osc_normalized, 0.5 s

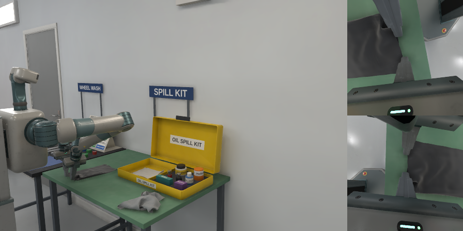R 363 110 17, 7 46 -88, 99 -14 0, 0. L 370 201 14, 1 0 -100, -99 14 -1, 0. Base. Camera -503 -1559 697, 73 66 -16, 67 -74 -1

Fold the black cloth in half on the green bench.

[0.000, 0.000, 0.000, 0.000, 0.000, 0.000, 1.00, -0.004, 0.079, -0.001, 0.000, 0.000, 0.000, 1.00, 0.000, 0.000, 0.000]
